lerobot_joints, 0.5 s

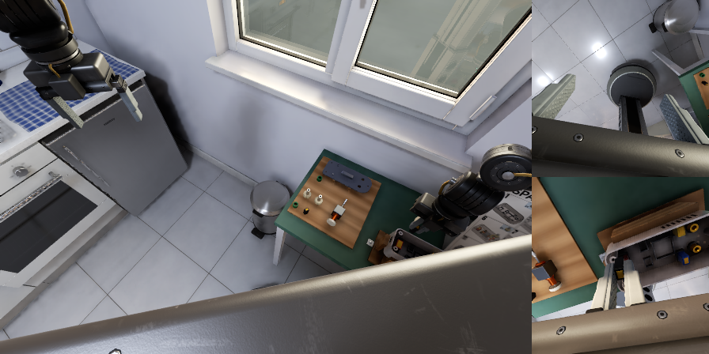R joints 64 86 -99 124 -60 -20 -5, 268 -495 173, 0 0 -100, -80 -60 0, 11. L joints 127 29 -120 100 -74 30 157, 531 252 481, 0 0 -100, 0 -100 0, 110. Torso joints 896. Base. Camera 119 -13 799, 54 -10 -84, -18 -98 0
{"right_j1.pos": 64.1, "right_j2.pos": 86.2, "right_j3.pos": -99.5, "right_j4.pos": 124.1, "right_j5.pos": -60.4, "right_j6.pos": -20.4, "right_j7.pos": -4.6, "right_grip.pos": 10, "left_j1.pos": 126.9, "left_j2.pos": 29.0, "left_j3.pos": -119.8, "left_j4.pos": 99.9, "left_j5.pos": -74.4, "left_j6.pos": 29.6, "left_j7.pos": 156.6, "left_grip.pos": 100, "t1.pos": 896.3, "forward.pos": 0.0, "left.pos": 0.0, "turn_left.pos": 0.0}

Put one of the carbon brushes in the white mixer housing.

{"right_j1.pos": 54.7, "right_j2.pos": 87.1, "right_j3.pos": -105.7, "right_j4.pos": 118.8, "right_j5.pos": -43.3, "right_j6.pos": -23.6, "right_j7.pos": -24.1, "right_grip.pos": 0, "left_j1.pos": 127.0, "left_j2.pos": 29.0, "left_j3.pos": -119.8, "left_j4.pos": 100.1, "left_j5.pos": -74.4, "left_j6.pos": 29.5, "left_j7.pos": 156.7, "left_grip.pos": 100, "t1.pos": 896.3, "forward.pos": 0.0, "left.pos": 0.0, "turn_left.pos": 0.0}
